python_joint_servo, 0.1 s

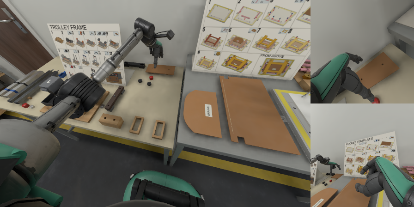R joints 3 40 40 117 108 -63 4, 471 -324 987, 26 84 -48, 90 -2 44, 17, tips 15 24 124, 15 69 126, 7 43 74, -10 40 66, -21 39 60. L joints 78 20 -43 62 37 -73 22, 740 162 848, -1 -1 -100, -100 7 1, 96, tips 15 12 123, 24 -106 124, 7 -107 126, -10 -41 66, -22 -39 59. Torso joints 158. Base. Head 14 40. Camera 184 21 1188, 57 19 -80, 24 -97 -6
right.servo_j([0.044, 0.699, 0.692, 2.046, 1.882, -1.107, 0.067])
right.gripper.move(0.017)
right.move_thumb(0.015, 0.024, 0.124)
right.move_index(0.015, 0.069, 0.126)
right.move_middle(0.007, 0.043, 0.074)
right.move_ring(-0.010, 0.040, 0.066)
right.move_little(-0.021, 0.039, 0.060)
left.servo_j([1.367, 0.351, -0.757, 1.085, 0.646, -1.280, 0.380])
left.gripper.move(0.096)
left.move_thumb(0.015, 0.012, 0.123)
left.move_index(0.024, -0.106, 0.124)
left.move_middle(0.007, -0.107, 0.126)
left.move_ring(-0.010, -0.041, 0.066)
left.move_little(-0.022, -0.039, 0.059)
torso.move(0.158)
base.move(0.000, 0.000, 0.000)
head.move(0.249, 0.692)

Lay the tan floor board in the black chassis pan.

right.servo_j([0.044, 0.699, 0.692, 2.046, 1.883, -1.107, 0.067])
right.move_index(0.015, 0.069, 0.125)
right.move_middle(0.006, 0.043, 0.074)
right.move_little(-0.021, 0.039, 0.059)
left.servo_j([1.403, 0.277, -0.782, 0.967, 0.581, -1.244, 0.437])
left.move_index(0.024, -0.106, 0.125)
left.move_middle(0.006, -0.106, 0.125)
left.move_little(-0.022, -0.039, 0.060)
